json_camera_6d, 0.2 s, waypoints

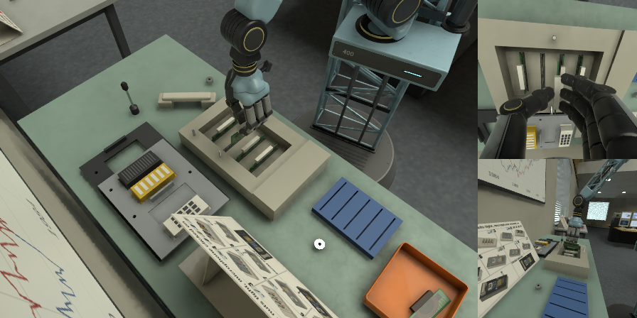R 22 -108 981, 4 65 76, 71 52 -48, 7, tips 0 -17 175, 30 14 178, 0 13 178, -30 13 178. Base. Camera 899, -3 -55 -84
{"arm": {"position": [0.022, -0.108, 0.981], "rotation": [0.703, -0.561, 0.438, 0.710, 0.518, -0.476], "gripper": 0.007, "thumb": [0.000, -0.017, 0.175], "index": [0.030, 0.014, 0.178], "middle": [0.000, 0.013, 0.178], "ring": [-0.030, 0.013, 0.178]}, "base": [0.000, 0.000, 0.000]}

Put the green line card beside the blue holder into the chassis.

{"arm": {"position": [0.000, -0.120, 0.994], "rotation": [0.703, -0.558, 0.441, 0.711, 0.523, -0.471], "gripper": 0.000, "thumb": [0.000, -0.003, 0.170], "index": [0.030, 0.007, 0.175], "middle": [0.000, 0.006, 0.175], "ring": [-0.030, 0.006, 0.175]}, "base": [0.000, 0.000, 0.000]}
